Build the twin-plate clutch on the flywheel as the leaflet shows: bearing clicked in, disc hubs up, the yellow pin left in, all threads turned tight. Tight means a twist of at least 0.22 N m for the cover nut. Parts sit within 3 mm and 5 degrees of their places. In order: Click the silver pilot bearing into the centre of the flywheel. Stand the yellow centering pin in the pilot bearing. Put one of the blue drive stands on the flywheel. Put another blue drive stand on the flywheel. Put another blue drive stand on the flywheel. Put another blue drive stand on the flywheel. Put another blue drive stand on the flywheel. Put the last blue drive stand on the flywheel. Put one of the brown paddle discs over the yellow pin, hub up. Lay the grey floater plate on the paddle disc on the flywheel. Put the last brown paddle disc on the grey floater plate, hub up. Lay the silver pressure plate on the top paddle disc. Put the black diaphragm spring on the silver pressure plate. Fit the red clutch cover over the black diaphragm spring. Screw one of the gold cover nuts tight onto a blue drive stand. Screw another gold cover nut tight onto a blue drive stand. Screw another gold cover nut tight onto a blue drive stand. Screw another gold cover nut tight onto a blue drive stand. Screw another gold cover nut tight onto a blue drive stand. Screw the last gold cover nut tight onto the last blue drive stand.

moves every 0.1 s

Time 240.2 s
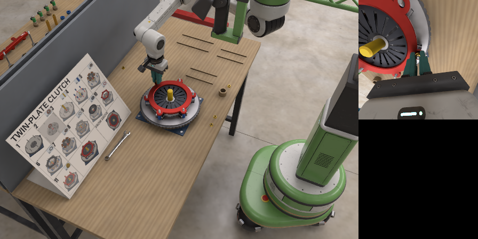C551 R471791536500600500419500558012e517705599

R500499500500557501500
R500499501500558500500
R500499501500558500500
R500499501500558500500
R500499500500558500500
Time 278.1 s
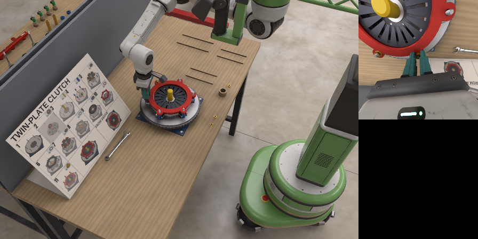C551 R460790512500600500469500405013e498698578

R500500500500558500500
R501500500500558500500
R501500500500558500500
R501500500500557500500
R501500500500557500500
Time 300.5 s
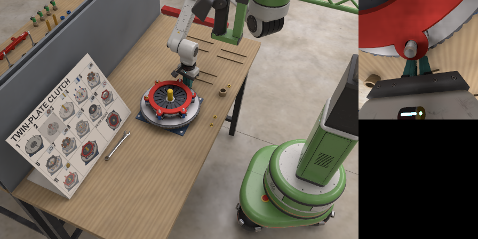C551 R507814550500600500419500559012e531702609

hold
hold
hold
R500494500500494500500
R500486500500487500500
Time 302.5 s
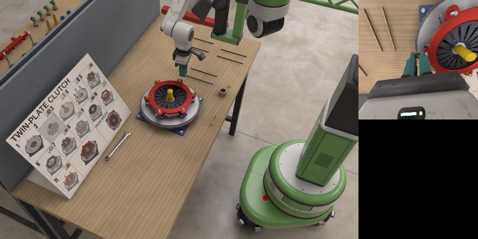C551 R501786543500600500476500403012e527678604

R494493493500462500500
R493493493500462500500e498507500
R494493493500462500500e500510503
R495497494500466500500
R496502495500471500500
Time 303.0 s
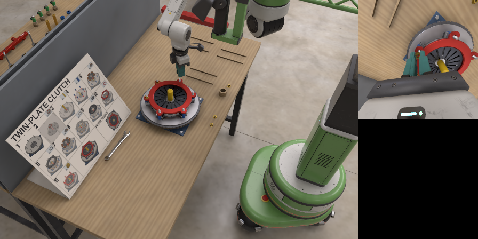C551 R498783539500600500542500409012e526679603

R498507498500479500500
R500508500500487501500
R500505500500494501500
R500502499500498500500
hold
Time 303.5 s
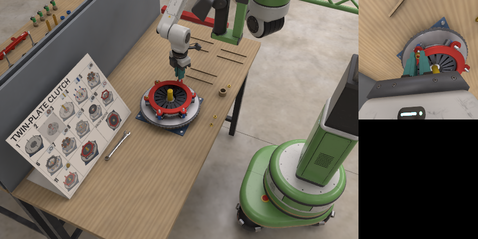C551 R497786539500600500561500421012e524681602

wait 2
R500500500
R500502500
R500504500
R500505500
R500505500
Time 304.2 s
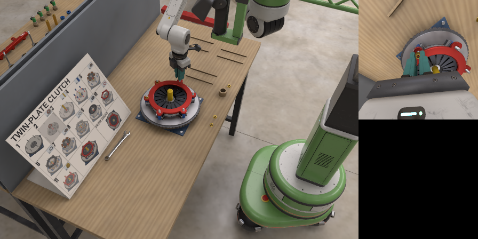C551 R497787539500600500561500421012e523682602

R500504499
R500505500
R500505500
R500503500
hold
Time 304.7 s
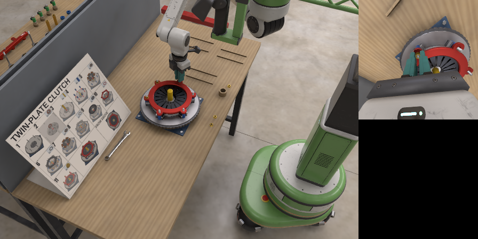C551 R497790538500600500561500421012e522684602

R501500501
hold
hold
R501500501500523500500
R501500501501547500500
R501500501500557499500
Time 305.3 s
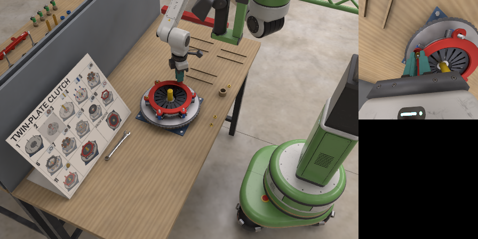C551 R497790538500600500523500403012e523685602

R501500500500558499500
R501500500500559500500
R501500500500559500500
R501500500500558500500
R501500500500557500500
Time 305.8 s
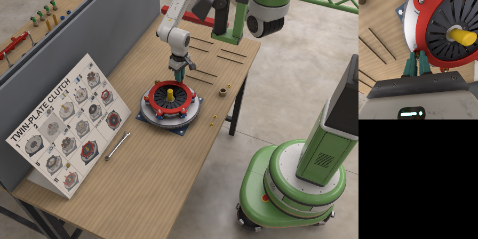C551 R497790539500600500427500432012e525690605

R501500500500558500500
R501500500499558500500
R501500500499558500500
R501500500500558500500
R500500499500558500500
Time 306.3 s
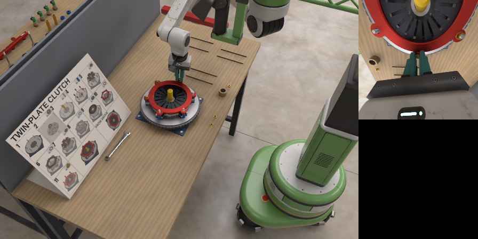C551 R497790539500600500404500529012e528696607

R500500499500558500500
R500500500500558500500
R500500500499557500500
R500500500500557500500
R500500500500558500500e508518504
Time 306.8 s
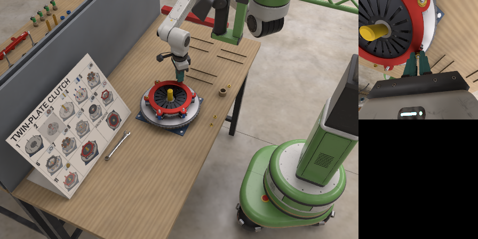C551 R497790538500600500476500597012e531703609

R500500500500558500500
R500500500500558500500
R500501500500558500500
R500501500500558500500
R500501501500558500500
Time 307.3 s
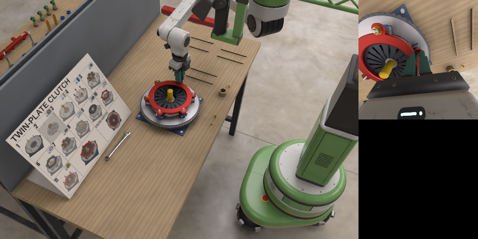C551 R497790538500600500573500569012e535713610

R500501501500556500511
R500500501500546500500
R500500501500530500500
R500500501501496500500
R500500501501462500500
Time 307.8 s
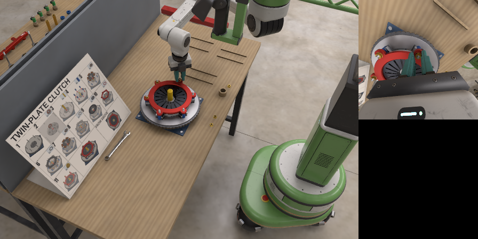C551 R497790539500600500594500534023e537719610

R500500500500445500500e494485500
R500500500500442500500
R501500500500442500500
R500499499500442500500
R500500499500442500500
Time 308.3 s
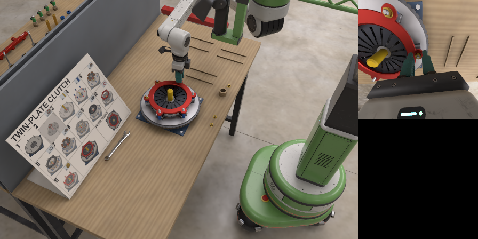C551 R497790539500600500517500598023e533709609

R500500500500442500500
R501500500500442500500
R500499500500442500500
R500499500500442500500
R500499500500443500500
